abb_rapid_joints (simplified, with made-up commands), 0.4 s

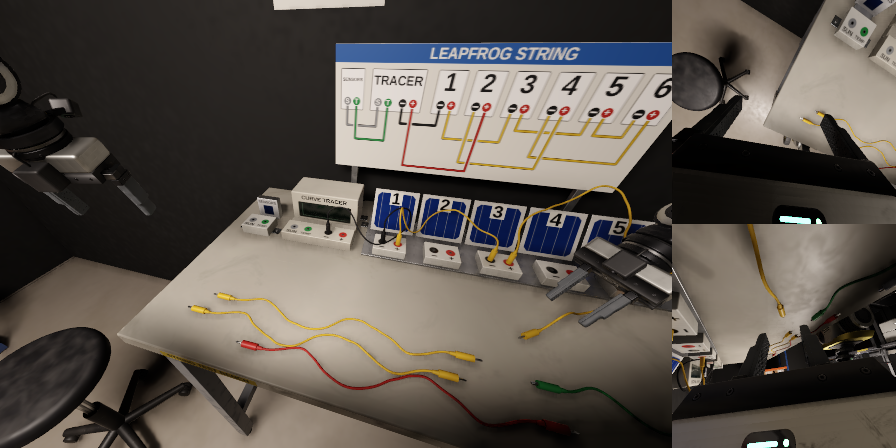R joints 87 76 -102 72 134 -95 63, 369 -415 75, -22 66 -72, -95 -32 0, 44. L joints 120 70 -105 97 95 -88 25, 470 390 219, 26 0 -97, 0 -100 0, 110. Torso joints 432. Base. Head 0 37. Camera 127 0 439, 80 0 -60, 0 -100 0
T_ROB_R: MoveAbsJ [87.0,76.3,-102.4,71.6,134.0,-95.0,62.8], v10, fine, tool0;
T_ROB_R: g_MoveTo 44.0;
T_ROB_L: MoveAbsJ [119.6,70.4,-105.3,96.6,94.7,-88.1,25.3], v10, fine, tool0;
T_ROB_L: g_MoveTo 110.0;
Set_torso [432.0];
Set_base [0.0,0.0,0.0];
Set_head [0.0,36.9];

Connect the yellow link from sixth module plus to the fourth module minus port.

T_ROB_R: MoveAbsJ [84.3,75.2,-102.8,70.2,135.3,-93.3,61.0], v50, fine, tool0;
